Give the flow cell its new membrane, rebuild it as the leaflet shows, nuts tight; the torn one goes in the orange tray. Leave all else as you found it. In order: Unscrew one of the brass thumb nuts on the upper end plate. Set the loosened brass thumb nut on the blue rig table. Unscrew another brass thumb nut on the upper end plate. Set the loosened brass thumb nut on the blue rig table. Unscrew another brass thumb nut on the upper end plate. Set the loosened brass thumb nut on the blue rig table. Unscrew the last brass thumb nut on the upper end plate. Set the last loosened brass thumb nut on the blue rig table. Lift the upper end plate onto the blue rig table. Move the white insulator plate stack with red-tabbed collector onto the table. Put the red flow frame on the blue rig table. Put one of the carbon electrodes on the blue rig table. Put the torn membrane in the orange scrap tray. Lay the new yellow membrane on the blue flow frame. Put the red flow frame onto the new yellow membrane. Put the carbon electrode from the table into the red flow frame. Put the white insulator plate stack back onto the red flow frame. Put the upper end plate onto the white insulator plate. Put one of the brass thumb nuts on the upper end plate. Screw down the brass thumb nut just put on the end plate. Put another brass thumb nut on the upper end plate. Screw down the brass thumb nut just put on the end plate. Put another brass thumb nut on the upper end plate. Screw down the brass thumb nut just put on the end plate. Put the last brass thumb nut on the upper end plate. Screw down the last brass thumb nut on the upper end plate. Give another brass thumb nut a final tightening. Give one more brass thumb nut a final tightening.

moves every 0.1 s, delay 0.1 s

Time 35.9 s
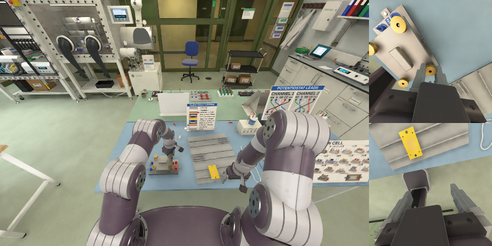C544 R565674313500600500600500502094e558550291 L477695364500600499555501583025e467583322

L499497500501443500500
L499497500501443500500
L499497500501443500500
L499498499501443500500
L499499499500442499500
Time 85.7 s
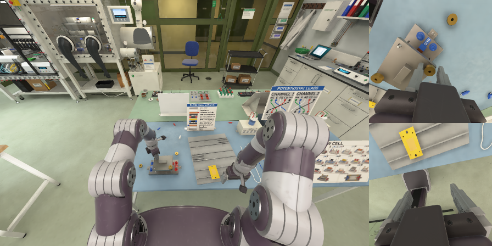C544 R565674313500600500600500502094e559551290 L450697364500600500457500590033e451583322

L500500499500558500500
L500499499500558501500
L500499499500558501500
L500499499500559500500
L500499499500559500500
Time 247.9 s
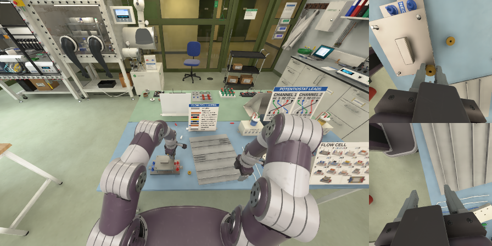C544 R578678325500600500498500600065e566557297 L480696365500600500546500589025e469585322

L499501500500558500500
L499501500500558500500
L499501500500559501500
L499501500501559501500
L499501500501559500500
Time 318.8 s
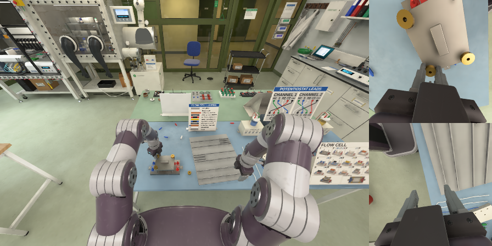C544 R578678325500600500498500600065e566557296 L453697364500600500438500422024e453583323

L499499500501464500500
L499499500501445500500
L499499500500441500500
L500499499500440500500
L500500499500442500500
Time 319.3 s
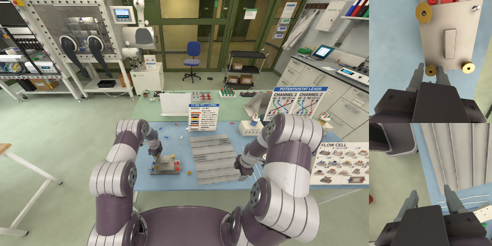C544 R578678325500600500498500600065e566557296 L453697364500600500484500401032e453583323

L500500499500442499500
L499499499500442499500
L499499499500443500500
L500499499500443500500
L500499499500442500500
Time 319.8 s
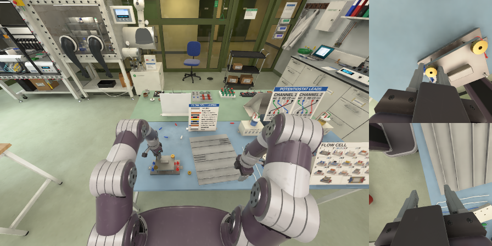C544 R578678324500600500498500600065e566557296 L453697364500600500582500443032e453584323

L500499499500442500500
L500499499500442499500
L500499498501443499500
L499499498500442500500
L500499499500442500500
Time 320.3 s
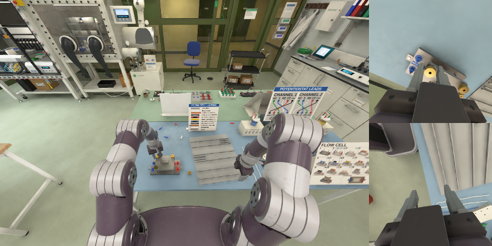C544 R578678324500600500498500600065e566557296 L453697364500600500588500548032e453583322

L500500500500443500500
L500500499500443499500
L499499499501442499500
L499499499501443500500
L500499499500442500500
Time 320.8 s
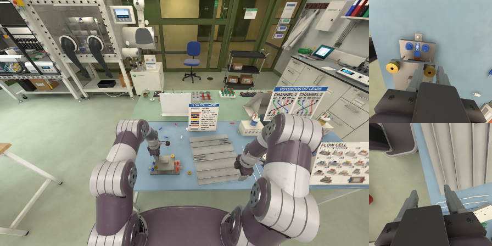C544 R578678324500600500498500600065e566557296 L453697364500600500496500600032e453584322

L500499499500442500500
L500499499500443500500
L500499499500447500500
L499499499501466500500
hold
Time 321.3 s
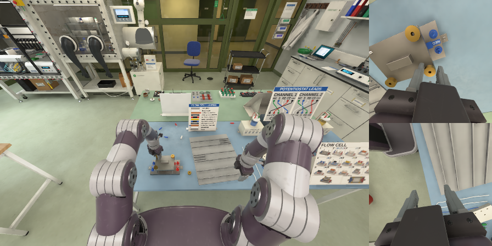C544 R578678324500600500498500600065e566557296 L453697364500600499410500543032e453584323

L500499499500499500500
hold
hold
L499499499500525500487
L499499499500550500500
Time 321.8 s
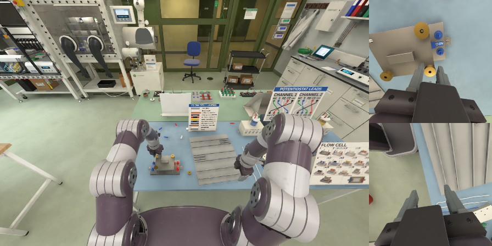C544 R578678324500600500498500600065e566557296 L453697364500600500406500533032e453583322

L500500499500557500500
L499499500501557500500
L499499500501558500500
L499499500500558500494
L499499500500557500500
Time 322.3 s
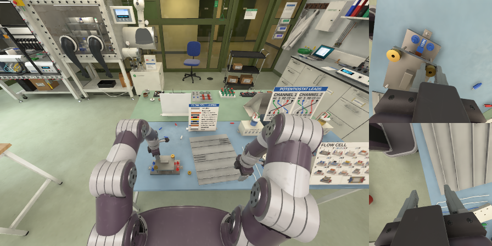C544 R578678325500600500498500600065e566557296 L453697364500600500482500598025e453583322

L499499500500557501500
L499499500500557501500
L499499500500558500500
L499499500500557500500
L499499500500558500500
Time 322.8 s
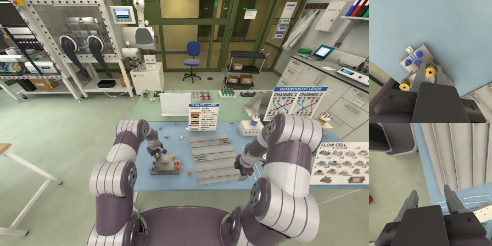C544 R578678325500600500498500600065e566557297 L453697364500600499580500561025e453584323

L499499500501558501500
L499499500501557501500
L499499500500558501500
L499499500500558501500
L499499500500558501500
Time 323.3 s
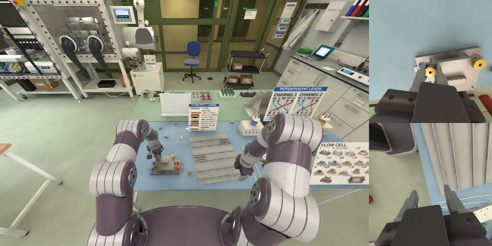C544 R578678325500600500498500600065e566557297 L453697364500600500589500455024e453584323

L499499500500558500500
L499499500501558500500
L499499500501557500500
L499499500501557501500
L499499500501558501500
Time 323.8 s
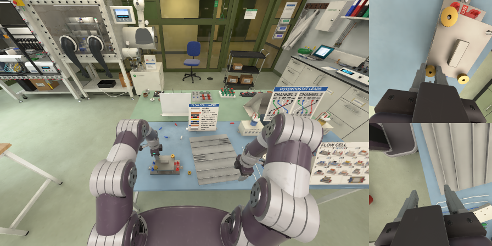C544 R578678325500600500498500600065e566557297 L453697364500600499500499400024e453584323

L499499500501558500500
L499499500500549500510
L499499500501509500508
L499500499501465500500
L499500499500445500500
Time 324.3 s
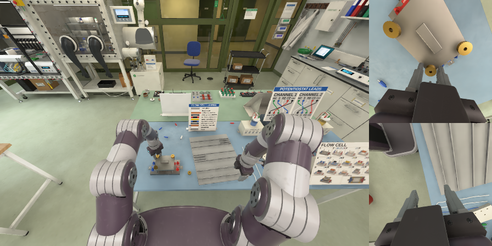C544 R578678324500600500498500600065e566557296 L453697364500600500429500430032e453584322

L500499499500442500500
L500499499500442500500
L500499499500442499500
L499499499500442499500
L499499499500443500500
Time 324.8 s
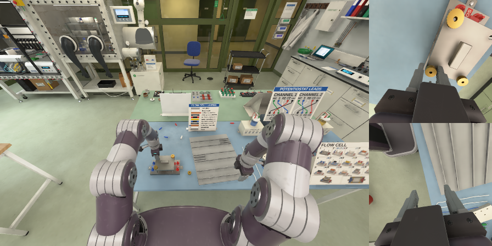C544 R578678324500600500498500600065e566557296 L453697364500600500529500404032e453584323

L500499499500442500500
L500499499500443500500
L500499499500442499500
L500500499500443499500
L499500498500442500500
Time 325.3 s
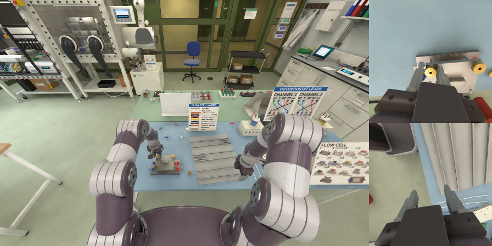C544 R578678324500600500498500600065e566557296 L453697364500600500599500484032e453584323

L500499499500442500500
L500499499500443500500
L500499499500442499500
L500499499501443499500
L499499499501442500500
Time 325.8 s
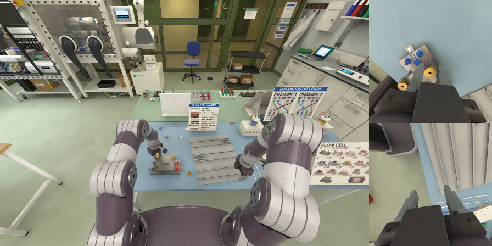C544 R578678324500600500498500600065e566557296 L453698364500600499559500581032e453584323

L499499499500442500500
L500499499500442499500
L500499499500443500500
L500499499500442500500
L500499499501442500500
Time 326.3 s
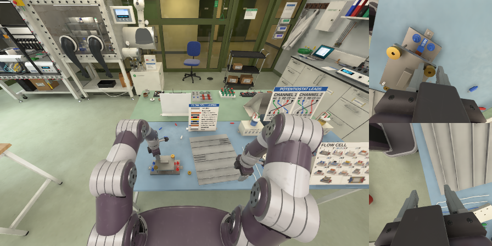C544 R578678324500600500498500600065e566557296 L453697364500600500453500588032e453584323

L499499499501446500500
L500499499500468500500
L500500499500489500500
hold
hold
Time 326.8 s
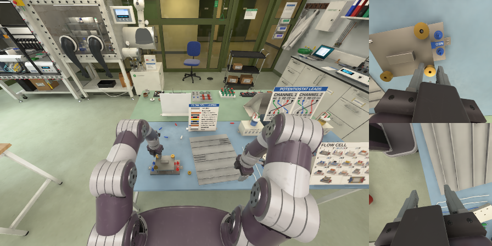C544 R578678324500600500498500600065e566557296 L453698364500600500406500533032e453584323

L499499499500525500487
L500499499500549500500
L500499499500557500500
L499499500500558500500
L499499500500558500500
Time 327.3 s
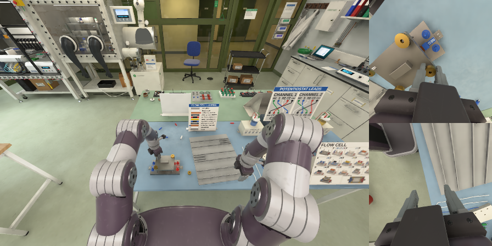C544 R578678325500600500498500600065e566557296 L453698364500600500441500580025e453584323

L499499500500558500494
L499499500500558500500
L499499500501558501500
L499499500501558501500
L499499500500557500500
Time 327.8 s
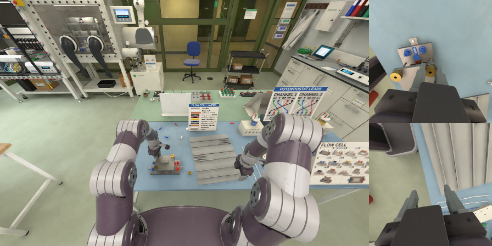C544 R578678325500600500498500600065e566557297 L453698364500600500546500589025e453584323

L499499500500558500500
L499499500500557501500
L499499500500558501500
L499499500500558500500
L499499500500557500500
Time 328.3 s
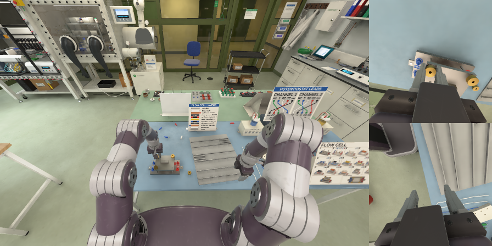C544 R578678325500600500498500600065e566557297 L453698364500600499600500498025e453584323

L499499500501558501500
L499499500501558501500
L499499500500558500500
L499499500500558501500
L499499500501558501500
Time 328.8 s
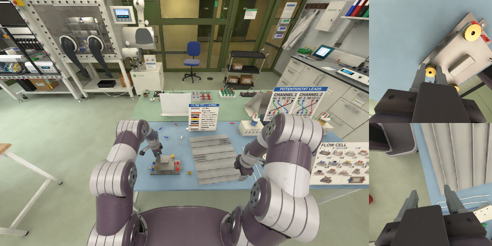C544 R578678325500600500498500600065e566557297 L453698364500600499543499410025e453584323

L499499500501558500500
L499499500501557500500
L499499500501558500500
L499499500501550500510
L499499500501508500508
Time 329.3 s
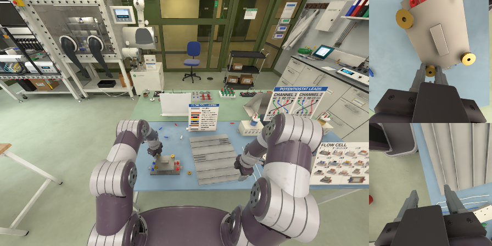C544 R578678325500600500498500600065e566557296 L453698364500600500437500422025e453584323

L499499500501465500500
L500499499500446500500
L500499498500443500500
L500499498500442500500
L500499499500442499500
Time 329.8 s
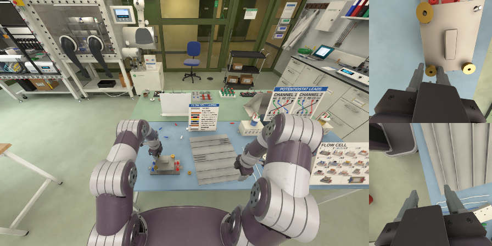C544 R578678324500600500498500600065e566557296 L453698364500600500485500401033e453584323

L500499499500442499500
L499499499500442500500
L499499499500442500500
L500500499500442500500
L500500499500442500500
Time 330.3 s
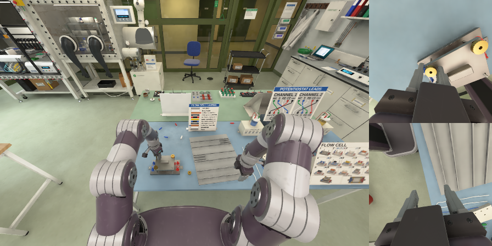C544 R578678324500600500498500600065e566557296 L453698364500600500582500442033e453584323

L500499499500443499500
L500499499500443499500
L499499499500442500500
L499499499500442500500
L500499499501443500500
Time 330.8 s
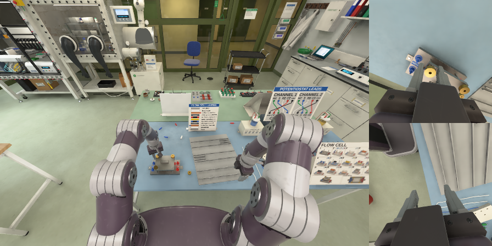C544 R578678324500600500498500600065e566557296 L453698364500600499588500548033e453584323

L500499499501442500500
L500499499500442499500
L500499499500443499500
L500499499500443500500
L500499499501442500500
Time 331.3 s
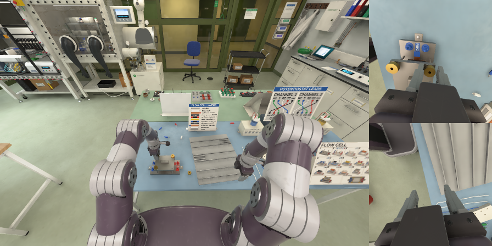C544 R578678324500600500498500600065e566557296 L453698364500600499496501600033e453584323

L499499499501442500500
L499499499500443499500
L500499499500446499500
L500500499500467500500
L500500499500489501500
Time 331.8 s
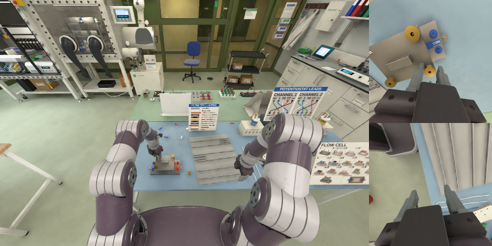C544 R578678324500600500498500600065e566557296 L453698364501600500409501542033e453584323

hold
hold
L499499499500524500487
L499499499500547500500
L499499500500554500500
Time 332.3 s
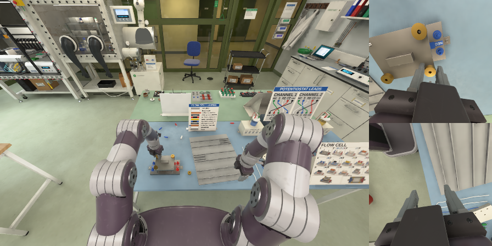C544 R578678324500600500498500600065e566557296 L453698364500600500412500547024e453584323

L499499500500555500500
L499499500500555500494
L499499500500555500500
L498499500500555500500
L498499500500555500500
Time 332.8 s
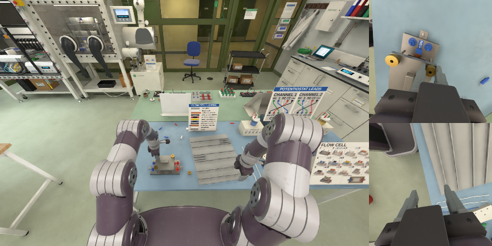C544 R578678325500600500498500600065e566557297 L453698364500600500496500600024e453584323

L498499500500554500500
L498499500500554500500
L498499500500555500500
L499499501500555501500
L499499501501555501500
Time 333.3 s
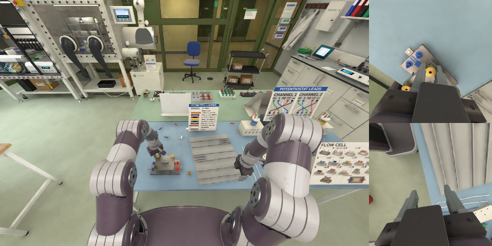C544 R578678325500600500498500600065e566557297 L453698364500600499585500553024e453584323

L499499501501555500500
L499499501500555500500
L499499501500555501500
L499499501501555501500
L499499501501555500500
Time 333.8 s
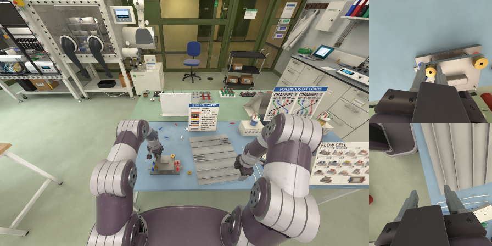C544 R578678325500600500498500600065e566557297 L453698364500600499589500453024e453584323

L499499501501555500500
L499499501501552500500
L499499500501531500500
hold
hold
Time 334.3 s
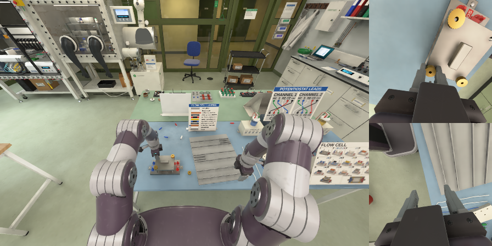C544 R578678325500600500498500600065e566557297 L453698364500600500518500402024e453584323

hold
L500499500501501501511
hold
L499499499500500500500
hold
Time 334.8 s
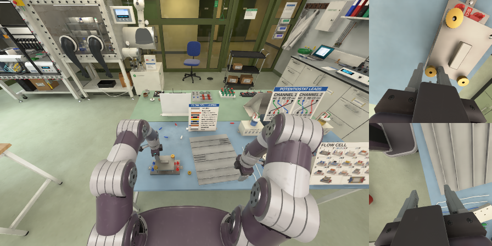C544 R578678324500600500498500600065e566557296 L453698364499600500517500401035e453584323

hold
L500499499
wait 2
L500489499500491500500
L502480498501483500500
L513478494500480499500
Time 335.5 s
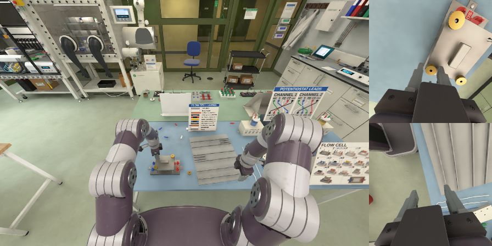C544 R578678324500600500498500600065e566557296 L453695364500600500526500403035e453583322

L526481489500480499503
L537489485500477500500
L544497482499473500500
L547500482499471499500
L547501481500470499500
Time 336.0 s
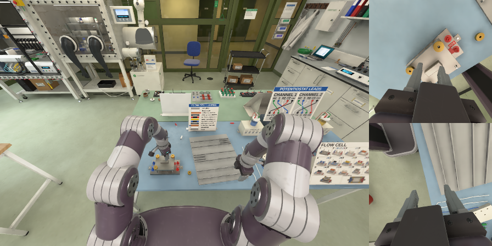C544 R578678325500600500498500600065e566557297 L471689358499600500566501425038e462575317

L547503481500469499500
L546506481500470499500
L545512482500472499503
L542519483500474498500
L537527485499477498500
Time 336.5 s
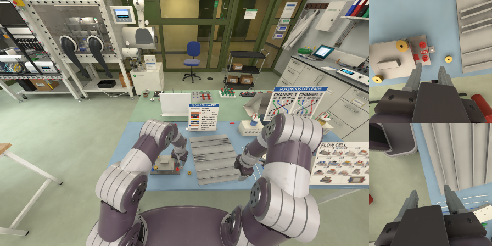C544 R578678325500600500498500600065e566557297 L496693348499600501596502471041e478576313

L532532487500480499500
L524530490500486499500
L515525493500491499500
L507514496500495499500
hold
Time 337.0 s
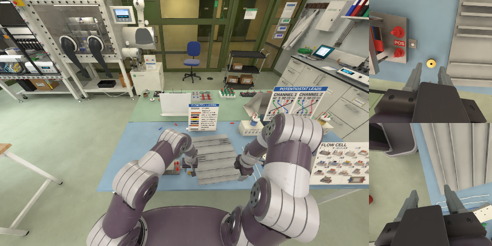C544 R578678325500600500498500600065e565557296 L509708343498600499600502500041e490589313

hold
hold
L499509500
L499519500501500499500
L499520499
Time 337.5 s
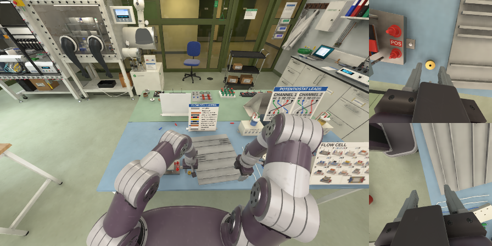C544 R578678325500600500498500600065e566557297 L510711343499600500600501501041e491592314

L499515499
L499509499
hold
hold
hold
hold
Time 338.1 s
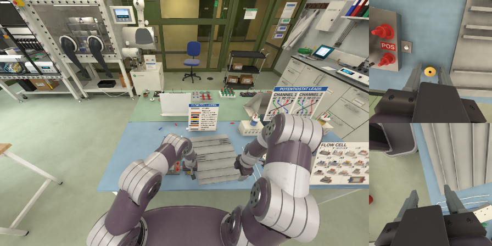C544 R578678325500600500498500600065e565557296 L510717343500600500600500501041e491598315

L499499499500500500479
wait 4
L499499499500500500494
hold
hold
L499493499
L499486499
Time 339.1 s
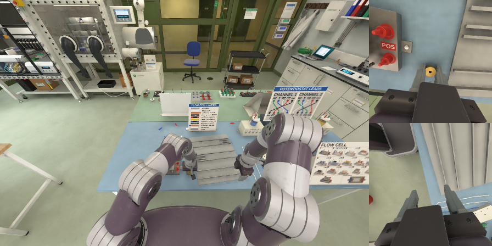C544 R578678325500600500498500600065e565557296 L510717343500600500600500501025e491598315

L499482499
L498481498500499500500
L494476499500489500500
L489471499499477500500
L484471499499464500500
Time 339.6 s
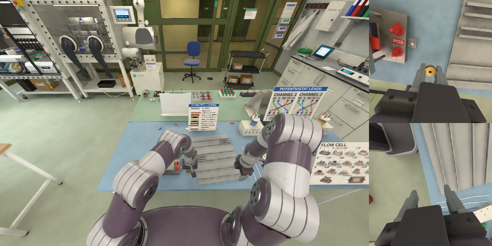C544 R578678325500600500498500600065e565557296 L509707343500600501600500508025e490589313

L479475500500454500500
L477478500500450500500
L477479499499448500500
L478482499499448500500
L478485500500448500500
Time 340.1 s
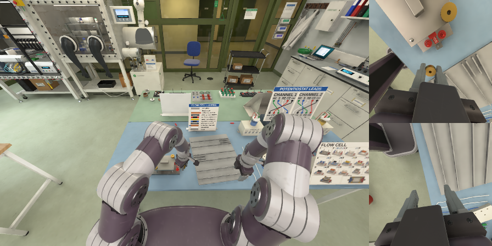C544 R578678325500600500498500600065e566557297 L498694343500600500560500580025e481577311

L477488500500449500500
L476491500500449500500
L477495499500449500500
L478499500500450500500
L481506499500458501500
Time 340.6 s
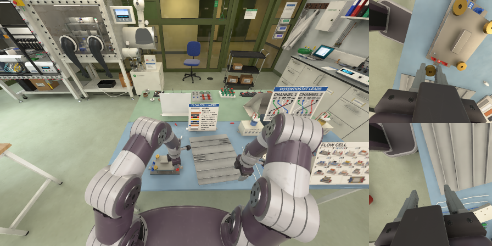C544 R578678325500600500498500600065e566557297 L486688343501600500466500594025e473571310

L486512500500469501500
L492511500500478500500
L497507499500485500500
L500503498500492500500
L500500498
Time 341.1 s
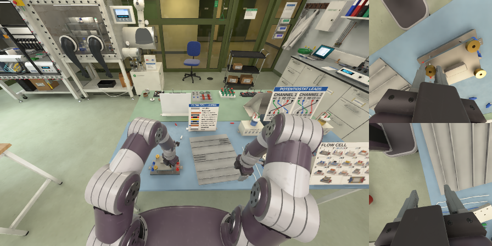C544 R578678325500600500498500600065e566557296 L480693344500600499421500561025e470574312

hold
hold
hold
L499501499
L499503499501500500500
L499504499
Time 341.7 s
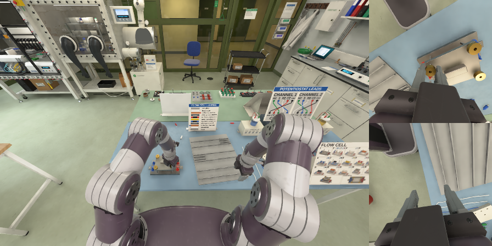C544 R578678325500600500498500600065e566557297 L480694343500600499420500559025e470574312

L500504499
L500504499
L499504499
hold
hold
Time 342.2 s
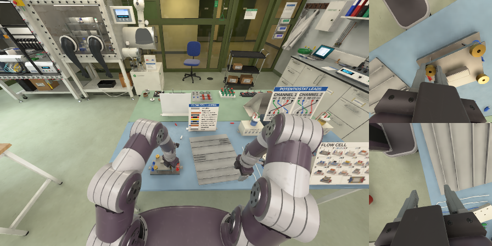C544 R578678325500600500498500600065e566557297 L480696343500600500419500559025e471576313

L499501500500525500500
L499501500500550500500
L499501500500557500500
L499501500500558500500
L499501500500559500500
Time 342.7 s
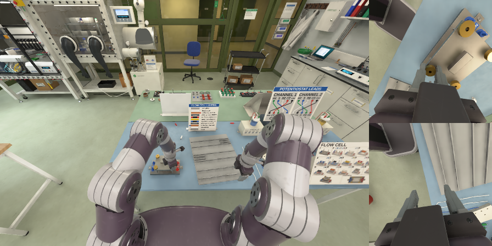C544 R578678325500600500498500600065e566557297 L480696344500600500466500594025e471576314

L499501500500559500500
L499501500501558500500
L499501499501558501500
L499501499501558501500
L499501499500559500500
